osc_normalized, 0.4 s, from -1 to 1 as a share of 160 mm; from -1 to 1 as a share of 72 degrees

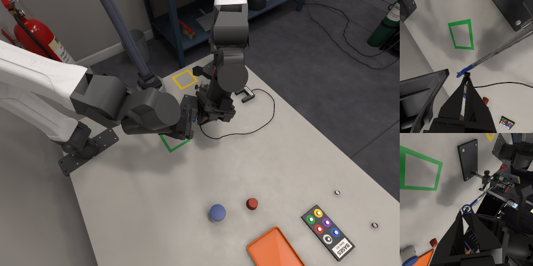R 248 -18 127, 8 72 -69, -48 63 61, 20. L 278 17 109, 15 -58 -80, 46 76 -46, 7. Camera 526 -152 584, -40 26 -88, 63 77 -6

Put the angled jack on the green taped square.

[0.009, 0.017, -0.013, 0.000, 0.000, 0.000, 0.46, -0.021, -0.006, 0.009, -0.120, 0.038, 0.172, 1.00]
